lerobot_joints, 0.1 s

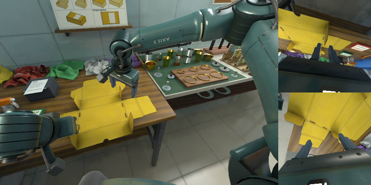R joints 116 27 -114 99 -82 69 -62, 503 -92 125, 25 1 -97, 72 66 20, 90. L joints 104 42 -107 140 -124 82 -78, 395 126 92, 57 -2 -82, 1 100 -1, 26. Torso joints 261. Base. Camera 110 -28 438, 72 -25 -64, -33 -95 0
{"right_j1.pos": 116.3, "right_j2.pos": 26.5, "right_j3.pos": -114.4, "right_j4.pos": 99.4, "right_j5.pos": -82.2, "right_j6.pos": 69.2, "right_j7.pos": -62.3, "right_grip.pos": 82, "left_j1.pos": 103.8, "left_j2.pos": 42.2, "left_j3.pos": -106.9, "left_j4.pos": 139.7, "left_j5.pos": -124.2, "left_j6.pos": 82.1, "left_j7.pos": -78.2, "left_grip.pos": 24, "t1.pos": 260.8, "forward.pos": 0.0, "left.pos": 0.0, "turn_left.pos": 0.0}

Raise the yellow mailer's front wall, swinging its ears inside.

{"right_j1.pos": 116.3, "right_j2.pos": 26.5, "right_j3.pos": -114.3, "right_j4.pos": 99.4, "right_j5.pos": -82.2, "right_j6.pos": 69.2, "right_j7.pos": -62.4, "right_grip.pos": 82, "left_j1.pos": 100.6, "left_j2.pos": 40.8, "left_j3.pos": -110.1, "left_j4.pos": 141.0, "left_j5.pos": -132.6, "left_j6.pos": 83.5, "left_j7.pos": -74.3, "left_grip.pos": 24, "t1.pos": 260.7, "forward.pos": 0.1, "left.pos": -0.1, "turn_left.pos": 0.0}
